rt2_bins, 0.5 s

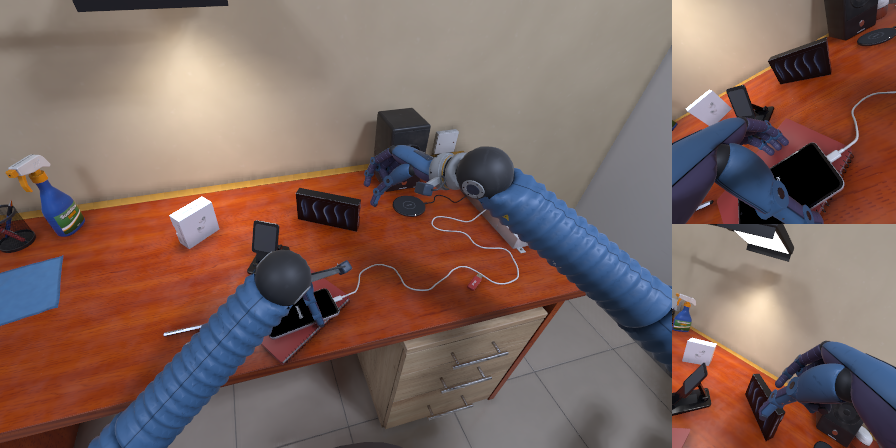R 647 -260 232, 34 48 -81, 89 11 44, 16, tips 16 19 145, 15 64 142, 6 36 76, -9 31 70. L 548 -94 35, -2 -26 -96, -98 -18 7, 100, tips 15 15 142, 23 -98 142, 6 -101 143, -10 -100 138. Camera 92 -26 667, 72 -20 -66, -26 -97 1

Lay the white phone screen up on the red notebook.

0 128 128 128 128 128 128 221 128 128 128 128 128 128 128 128 128 128 128 128 125 141 164 128 128 128 36 128 128 128 128 128 128 128 131 128 128 128 128
